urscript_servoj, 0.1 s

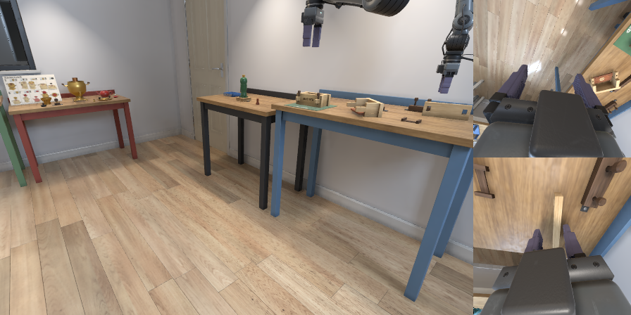R joints -41 86 -59 102 11 -14 79, -27 -521 991, 0 0 -100, 11 -99 0, 44. L joints 23 -8 -40 88 23 -112 19, 462 -34 1194, 0 0 -100, 0 -100 0, 94. Torso joints 757. Base. Camera 63 1051 1148, 54 -75 -37, -82 -58 -1
servoj([-0.7191, 1.5079, -1.0322, 1.7755, 0.1883, -0.2474, 1.3776]) # right
rq_move(136) # right
servoj([0.3963, -0.1481, -0.7022, 1.5370, 0.3941, -1.9612, 0.3354]) # left
rq_move(0) # left
set_torso([0.757])
set_base([0.000, 0.000, 0.0000])

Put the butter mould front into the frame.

servoj([-0.7509, 1.4745, -1.0525, 1.7201, 0.2414, -0.2144, 1.5127]) # right
